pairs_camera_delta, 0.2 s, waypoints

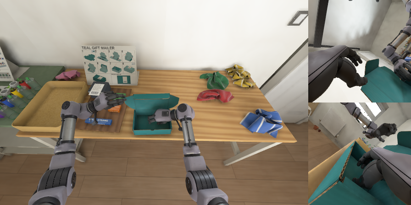R 3 128 765, -42 42 81, -91 -24 -35, 41, tips 16 21 124, 23 76 125, 5 77 126, -11 40 66, -27 37 60. L -170 -10 640, 86 -18 48, -40 35 85, 45, tips 15 -17 125, 23 -77 125, 5 -77 125, -11 -40 66, -27 -38 60. Base. Head 0 52. Camera 1529, 0 -62 -79

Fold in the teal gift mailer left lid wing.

R: position x=+1 y=+11 z=+7 rotation rx=-0.6 ry=-0.3 rz=+0.2 grip=+22 thumb thumb_x=+1 thumb_y=-22 thumb_z=+1 index index_x=+0 index_y=+0 index_z=+0 middle middle_x=+0 middle_y=+0 middle_z=+0 ring ring_x=+0 ring_y=+1 ring_z=+0 little little_x=+0 little_y=+1 little_z=-1 | L: position x=-13 y=-4 z=+11 rotation rx=-18.0 ry=-5.7 rz=+0.6 grip=+1 thumb thumb_x=+0 thumb_y=+0 thumb_z=+0 index index_x=+0 index_y=+0 index_z=+0 middle middle_x=+0 middle_y=+0 middle_z=+0 ring ring_x=+0 ring_y=+0 ring_z=+0 little little_x=+0 little_y=+0 little_z=+0 | base forward=+0 left=+0 turn_left=+0.0
